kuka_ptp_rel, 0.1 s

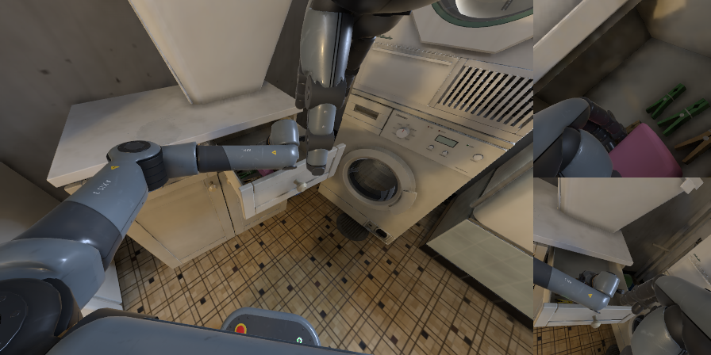R joints 128 67 -61 116 -71 103 -99, 306 -19 419, 0 0 -100, 100 0 0, 96, tips 17 -13 122, 29 106 123, 6 107 125, -18 107 121. L joints 72 35 -78 90 45 -92 109, 648 60 41, -1 0 -100, -80 -60 1, 48, tips 17 -10 124, 26 -76 125, 6 -73 125, -15 -70 122. Torso joints 449. Camera 129 10 519, 67 8 -74, 12 -99 0

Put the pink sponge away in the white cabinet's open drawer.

L: PTP_REL {A1 -0.07, A2 -0.07, A3 -0.04, A4 -0.08, A5 -0.08, A6 0.07, A7 0.03}
L: GRIP(32.6)
